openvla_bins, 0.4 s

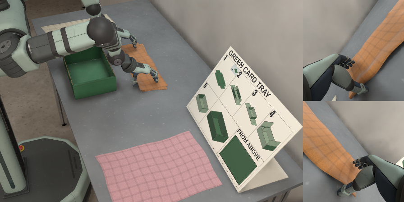R -30 -86 1503, 11 70 71, 94 -30 15, 79, tips 12 -6 104, 18 86 105, 3 85 105, -11 86 102. L -120 -253 1684, 12 70 71, -94 30 -14, 70, tips 12 2 104, 18 -81 105, 4 -80 105, -10 -81 102. Base. Camera 982, 2 -73 -68

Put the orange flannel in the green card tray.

123 125 124 125 122 134 250 128 128 128 128 128 128 128 128 128 128 128 128 124 125 124 124 122 134 223 128 128 128 128 128 128 128 128 128 128 128 128 128 128 128
